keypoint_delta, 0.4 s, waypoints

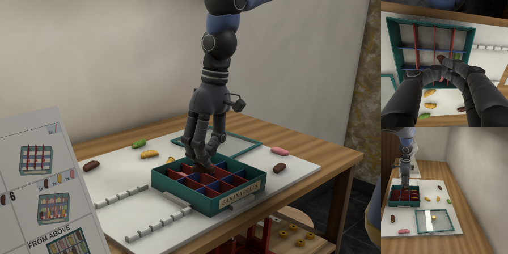R 53 433 991, -7 99 -8, -67 -10 -73, 0, tips 0 -4 174, 15 4 176, -15 4 176. Base. Camera 533, 2 34 94, 100 -5 0

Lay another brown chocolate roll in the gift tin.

R377497572497500496494499499t500507497i500494498m500493497
